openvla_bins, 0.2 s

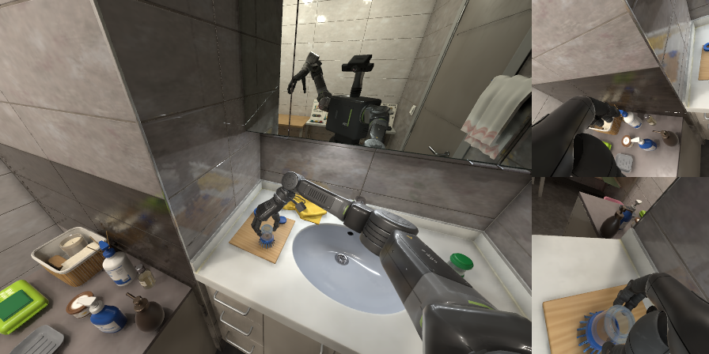R 4 209 695, 0 86 52, -96 14 -24, 44, tips 15 17 124, 24 76 125, 6 75 126, -10 40 66, -22 39 59. L -322 64 155, 0 85 52, 32 49 -81, 96, tips 15 12 123, 21 -106 124, 4 -106 125, -13 -107 122, -28 -104 102. Base. Head -18 31. Camera 615, 0 -85 -52

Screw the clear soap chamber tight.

128 130 130 128 133 131 69 130 146 125 128 119 126 128 120 125 128 128 126 129 129 126 128 128 128 128 128 128 255 128 128 128 128 128 128 128 128 128 128 128 128 128 128 128 128 128 128 128 128
